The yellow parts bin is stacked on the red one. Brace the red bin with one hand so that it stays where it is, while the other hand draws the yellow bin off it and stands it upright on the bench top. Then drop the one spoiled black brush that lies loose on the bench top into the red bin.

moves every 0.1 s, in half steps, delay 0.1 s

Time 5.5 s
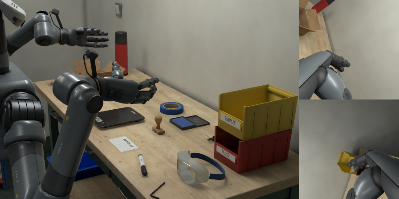C520 R492583534522490597589543484096t517487622i529606624m506607625r482607621e433660473 L454582674599494485484462409096t517513622i529394624m506393625r482393621e332615689

hold
Lt507496501i500497499m500499500
Lt537474501i501488494m500491498r500496499
Lt557444488i503473483m500475493r499487495
Lt549420467i504469477m500467487r497473485
Lt509414454i503477481m500471484r497471480
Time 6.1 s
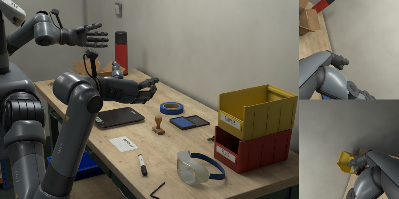C520 R492583534522490597589543484096t517487622i529606624m506607625r482607621e433660473 L454582674599494485484462409082t568474618i531377615m506374620r481383618e332615689

Lt482438464i501489489
L500500500i501495494m500490491r499490490
Lt487490495m500493493r499495495
Lt494496499i501495493
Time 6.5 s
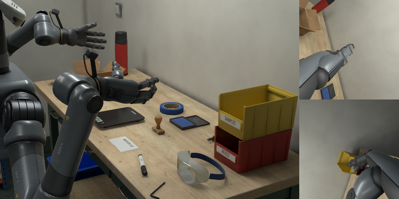C520 R492583534522490597589543484096t517487622i529606624m506607625r482607621e433660474 L454582674599494485484462409026t562399575i533363603m506350605r478358599e332615689

hold
Rr501490501
Rr504458495 Lt501500500
Rr505437468 Lt500500499
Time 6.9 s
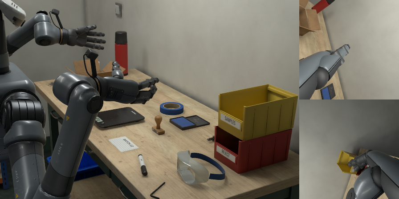C520 R492583534522490597589543484096t517487622i529606624m506607625r483599622e433660473 L454582674599494485484462409027t558397574i533360600m506347601r478356597e332615689

Rr503451449 Lt501500500
Rr501479456 Lt497499500
Rr500497478 Lt494498501
Rr500500492 Lt495498500
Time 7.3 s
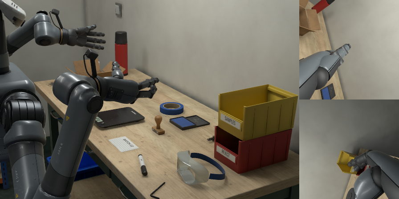C520 R492583534522490597589543484096t517487622i529606624m506607625r487540571e433660473 L454582674599494485484462409027t560397574i533360600m506347601r478356597e332615689

hold
R509504505508492503500t500506502i499494501m500494500 L507508497489506500500t501500500
R520510512522482511500t500511502i499489501m500488500 L520520490472516500500t502501500
R533518517533472519500t500512501i499489500m500488500 L533534485457524500500
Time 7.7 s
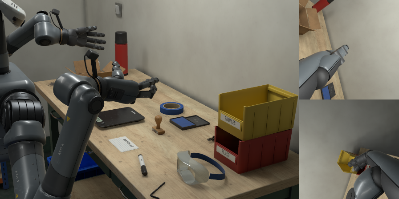C520 R492583535518486597589545490096t517490623i529601625m506603625r487540567e433663476 L455583673598493483481457412026t557396574i533360600m506347601r478356597e333616689

R542522520541466522500t500512500i499488500m500488500 L539542480446528500500t501500500
R545524521544466525500t500510500i499488500m500488500 L541544477441528502500t499499500
R544526524544466530500t500511500i499487500m500488500 L537544474439528503500
R542526524543466532500t500513500i499488500m500488500 L534544472437526504500t501500500
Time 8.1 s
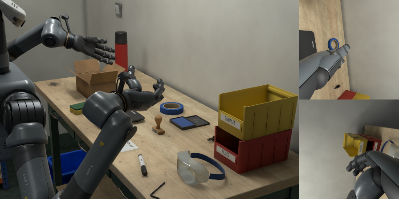C520 R501587539500457591577557527064t517506624i527585625m506587625r487540567e436671488 L464591668593483468467425442027t559397574i533360600m506347601r478356597e336619690

R540524525544466534500t500511500i500495500m500489500 L534544472436524506500t497499500
R540524525541466538500t500508500i500495500m500495500 L535542469436522508500t498499500
R540524525539466538500t500502500m500497500 L534542467435522509500t500500501
R538524526538468541500t500498500i500499500 L534542465435520511500
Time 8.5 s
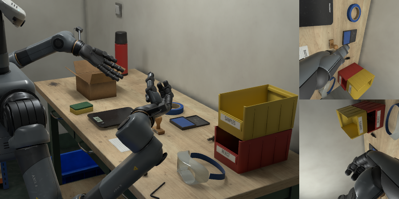C520 R510592544493429571549559564041t517518624i526576625m506575625r487540567e440676499 L471600661589471464465407491026t558396574i533360600m506347601r478356597e343627691

R536524526536470542500t500506499i500496500m500495499r500500499e508516553 L531540464436518512500t501500500
R534522525534470542500t500502500i500499500m500499500r500500501e505514550 L530538462437516514500t500500499
R531520524531470546500t500507499i500496499m500497499r500500499e502510542 L532538461438514516500t499500500
R531520524530470548500t500499500i500501500m500502500r500500501 L533538459436514519500t497499500
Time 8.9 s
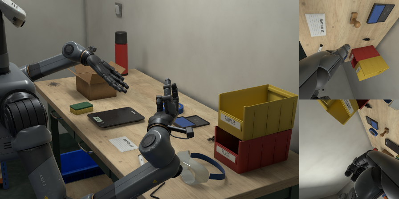C520 R518596549505412548512548587036t517521624i526573625m506572624r487540567e441679510 L478609653588463469477412541027t560398574i533360600m506347601r478356597e353640690

R530520522531470550500 L532536457437512521500t494498500
R530518522529472551500 L532536457438510522500t498499500
R529518523525474552500 L532534457438508522500t501500500
R529520523523474553500e487502494 L534534456439508524500t501500500
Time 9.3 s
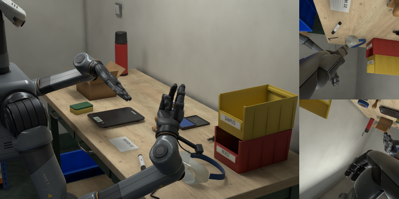C520 R526600553531410531477525594037t517520623i526574625m506574624r487540567e440680517 L485617644592465480495440580026t556396574i533360600m506347601r478356597e362651685

R529520523523476553500e487502488 L536536456440506528500t501500500
R528520521522478556500 L537536451441506530500t501501500
R528520521520478557500 L539536452442504532500t499500500
R529520523521480558500 L541536451442502534500t499500500
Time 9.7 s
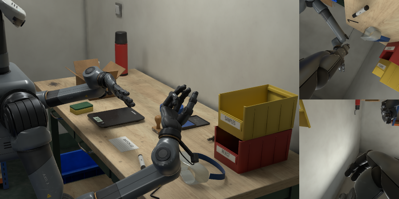C520 R534605558562425524456493590037t517520623i526574625m506574624r487540567e437681515 L494625634597479488508483598027t558397574i533360600m506347601r478356597e371659679

R529520525519482559500 L543536451444500537500t500499500
R527520526517486560500 L545538450445498539500
R529520523517488560500 L548540447447498540500
R529522525518490562500 L550542446450496541500t501500500
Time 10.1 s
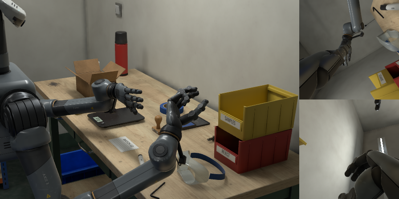C520 R541611564586456525456459580037t517520623i526574625m506574624r487540567e436680512 L504634623600505493506528596027t558397574i533360600m506347601r478356597e380661675

R529522525516492562500 L553542449450494543500
R531520524516496562500 L555544448452490547500
R531518524516498562500 L557546447455490550500t497499500
R529518525516500562500 L555546450457488549500
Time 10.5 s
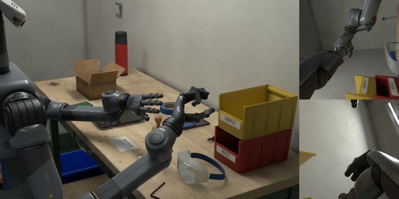C520 R549617569597496526479433571037t517520623i526574625m506574624r487540567e444673497 L515645611593536490485560579027t560397574i533360600m506347601r478356597e394656674

R529516525514504563500 L554544453460486550500
R529514525514506563500 L553542455460484552500t501500500
R529516523516508562500 L552540458463482553500t501501500
R528514521515512561500 L547538462464482555500
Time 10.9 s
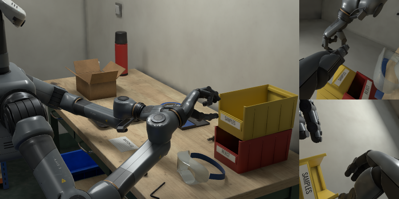C520 R555623574589538525516423561038t517520623i526574625m506574624r487540567e460649480 L527657600573566483451568554027t559397574i533360600m506347601r478356597e411642673

R527512519514514561500 L544534463466482554500t497499500
R522508517514514561500 L537528464467482552500t493497500
R519506516515514559500 L531520464467482552500t498499500
R515504516513512549500 L522512468471484546500
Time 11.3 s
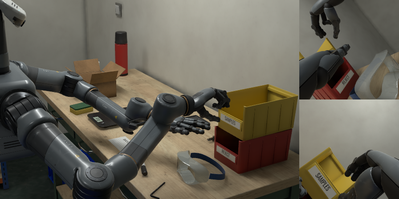C520 R560627578565572523556433549038t517520623i526574625m506574624r487540567e471633482 L535665590544585471420552529026t556396574i533360600m506347601r478356597e426626666

R511502513511510539500 L516506474478488537500e537434468
R506500509507508528500 L508504482485492523500i500500499e522454479
L502498493493496509500e511480489
Li500500499
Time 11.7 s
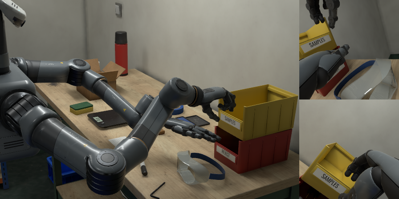C520 R561629580546585525575447540038t517520623i526574625m506574624r487540567e476630485 L537667585526588461407534516026t558397574i533361601m506347601r478356597e431616661

Li501496495
hold
R506502515 L508504510
R513504538 L521510526
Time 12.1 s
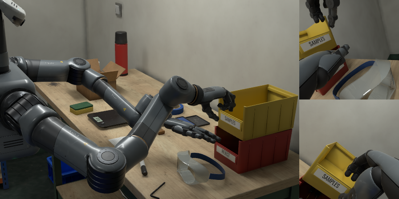C520 R561629581547585525575447540038t517520623i526574625m506574624r487540567e476630487 L537667585525588460407534516026t558397574i533361601m506347601r478356597e431616661

R528510549 L540516525
R547516548 L557522514
R545534532t500501500i500499500m500499500 L558528501
R529552514502500499500t500511498i500495499m500496499r500500498 L550532495
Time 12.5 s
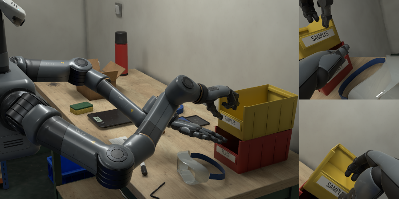C520 R569632591546585524575447540038t517520623i526574625m506574624r487540567e482633498 L547671589525588460407534516026t558397574i533361601m506347601r478356597e436615651

R512556502t500503500i500497500m500498500r500500499 L531532496
R500548500t500505500i500497500m500498500 L513532499
R497528503t501516496i499491498m500492498r500500498 L503524501
R499512503t500501500i500499500m500499500r500500501
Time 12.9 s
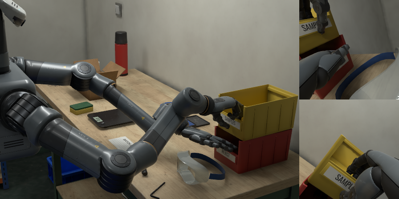C520 R571643592547585525575447540027t517527623i526569624m506571624r487540566e480639499 L552679588525588460407534516026t558397574i533361601m506347601r478355597e438618643

Rt500493501i500503501m500501501 L498504501
Lr500501501
Rt500496501i500501500
Rt500504500i500495500m500496500
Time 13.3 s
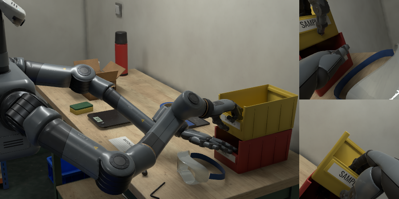C520 R571643592547585525575447540029t517524623i526570625m506570624r487540567e480639499 L552679588526588461407534516026t558397574i533361601m506347601r478355596e438619643

Rt500505500 Lm500501501r500501501
Rt500505500i500495500m500495500
Rt500503500i500495500m500496500 L500502500r500501501
Rt500503500i500495500m500496500 Lr500501502
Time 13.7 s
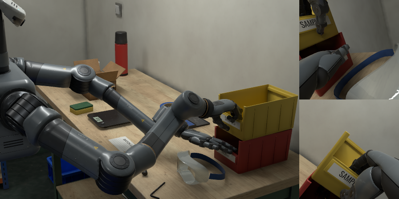C520 R571643592547585525575447540019t517529623i525564625m506565624r487540567e480639499 L552679588526588461407534516026t558397574i533361601m506347601r478356597e438619643

Rt500503500i500495500m500495500
Rt500503500i499495500m500496500
Rt500503500i499495500m500495500 Li500497495r500501501
Rt500504500i500499500m500495500 Li500496495
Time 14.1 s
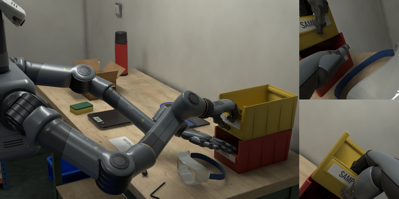C520 R571643592547585525575447540010t517533623i525559625m506560624r487540567e480639499 L552679588526588461408535516026t558397574i533361601m506347602r478355596e438618643

Rm500495500 Li501496494r500501501
Rt500504500m500495500 Li501496494r500502502
Rt499500500i500497499m500500499 Li500496494
Rt501512496i499491497m500495497r500500498 Li500497494
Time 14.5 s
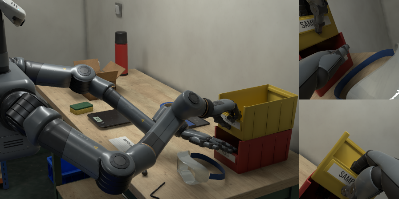C520 R571643592547585525575447540004t517536624i525559625m506555625r487540567e480639499 L552679588526588461408534516027t558397574i533359599m506347602r478356597e438619643

Rt503523490i499486495m500489494r500500497
Rt504530485i499484493m500486492r500500497 Li500500499
Rt504528486i499486494r500500497 Li500500501
R500494500t504528487m500487493r500500497 Li500501502m500499500
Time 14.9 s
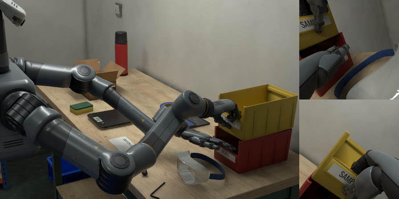C520 R571644592546585525575448540000t517538622i524554623m506554624r487540564e480639499 L552679588526588461408534516028t558397574i533356594m506347602r478356597e438619643

R502486499r500500497
R502474499r500500497
R499462498 Lm500499499r500500501
R496458500t505528486i499487495m500487492r500501497
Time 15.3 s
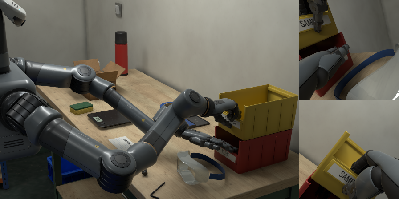C520 R572641592546585525575448540000t516538623i524554623m506553624r487541560e481637499 L553679588526588461408535516029t558397574i533357596m506346600r478356597e438619643

R498462501
R498470501 Lr500503503
Rr500501498 Lr500504504
R498496501503500497500 Lr500503503
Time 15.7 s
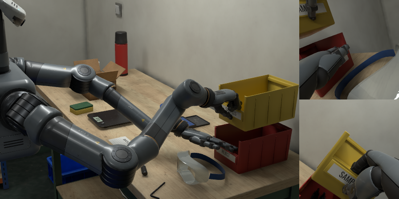C520 R571634592546585524575448540000t517538623i524554624m506553624r487542558e482634499 L553679588526588461408534516029t558397574i533357596m506345599r478356597e438618643

Lm500501501r500501501
Lm500502502
R500492500 Lm500501501
R500486500 Lm500501501r500499500
